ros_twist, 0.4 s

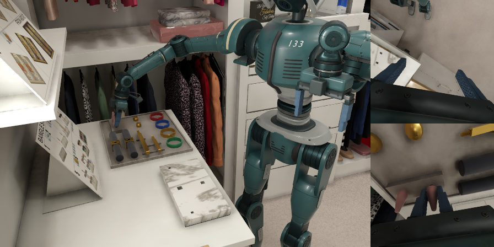R 446 -619 49, 28 -10 -95, 36 93 0, 22. L 308 267 335, 0 0 -100, 0 100 0, 110. Base. Camera 1034 617 710, -56 -69 -46, -77 64 -4

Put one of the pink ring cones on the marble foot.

right_twist: {linear: {x: 0.008, y: 0.049, z: 0.104}, angular: {x: 0.00, y: 0.00, z: 0.00}}
right_gripper: {position: 0.000}
left_twist: {linear: {x: 0.000, y: 0.000, z: 0.000}, angular: {x: 0.00, y: 0.00, z: 0.00}}
left_gripper: {position: 0.110}
cmd_vel: {linear: {x: 0.000, y: 0.000}, angular: {z: 0.000}}
